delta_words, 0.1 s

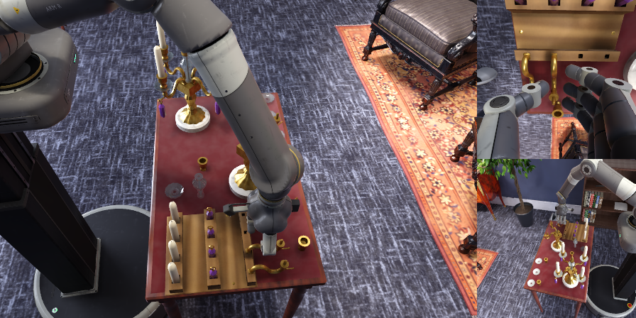R 82 813 415, -1 100 0, -6 -1 100, 22, tips 0 -24 175, 30 22 178, 0 21 178, -30 21 178. Base. Camera 917, 2 78 63, 100 -2 0

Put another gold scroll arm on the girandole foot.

R right 1 down 29 near 6 ccw 2 open 1t500500500i500500500m500500500r500500500 B500500500
